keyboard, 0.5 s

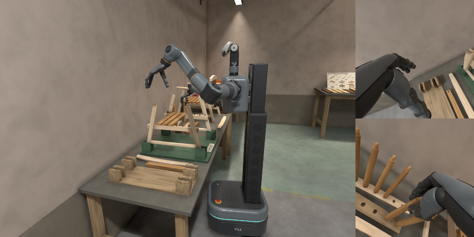R 54 478 2224, 0 100 1, -94 0 33, 7, tips 16 36 123, 25 60 125, 6 59 124, -13 55 121. L -129 154 1296, 0 100 0, 99 0 -16, 96, tips 17 13 122, 29 -106 123, 6 -107 125, -18 -107 121. Base. Camera 703, -1 27 96, 100 4 0

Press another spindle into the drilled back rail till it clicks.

R> a29 r25 w6 x7 thumb 0 5 -2 index 0 -4 -1 middle 0 -4 -1 ring 0 -1 0
